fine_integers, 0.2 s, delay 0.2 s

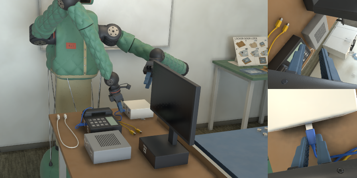R 564 223 38, -4 31 -95, 99 10 -1, 15. L 741 320 254, 65 -45 -61, 45 -41 79, 29. Base. Camera 2467 -237 828, -91 26 -32, 25 97 5
56432,22269,3820,-19342,-21402,-3048,1494,74087,31962,25422,20690,9806,5652,2892,0,0,0

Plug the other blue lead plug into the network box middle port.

56383,22793,3828,-19328,-21402,-3061,0,74091,31903,25437,20693,9804,5650,2892,-1,-1,0
